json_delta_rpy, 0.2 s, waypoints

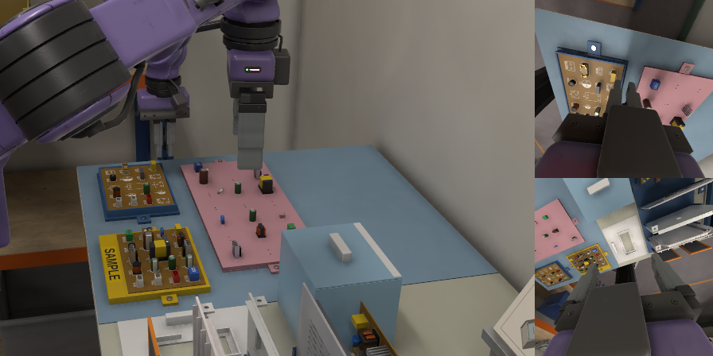R 412 -240 1116, 0 0 -100, -28 -96 0, 94. L 448 319 864, 0 0 -100, 100 -9 0, 12. Base. Camera 106 -1045 1484, 35 83 -44, 93 -36 4

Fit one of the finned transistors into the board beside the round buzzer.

{"right": {"position": {"x": 0.8, "y": -0.3, "z": -0.4}, "rotation": {"roll": 0.0, "pitch": 0.1, "yaw": 0.0}}, "left": {"position": {"x": 62.8, "y": -26.7, "z": 2.0}, "rotation": {"roll": 0.0, "pitch": 0.0, "yaw": -0.5}, "grip": 0.32}, "base": {"forward": 0.1, "left": 0.0, "turn_left": 0.0}}
